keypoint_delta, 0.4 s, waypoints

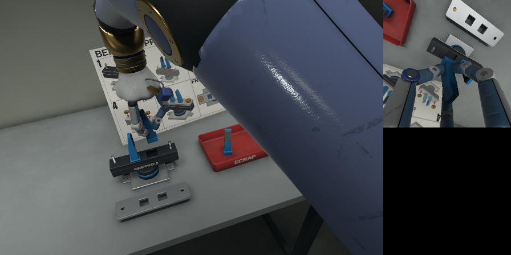R -130 335 439, 2 100 0, -96 2 -30, 15, tips 0 -13 146, 15 9 146, -13 7 146. Camera 492, -5 62 78, 100 8 0

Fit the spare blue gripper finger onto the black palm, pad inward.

R495534499485500494513500503t500509495i487493493m514494493
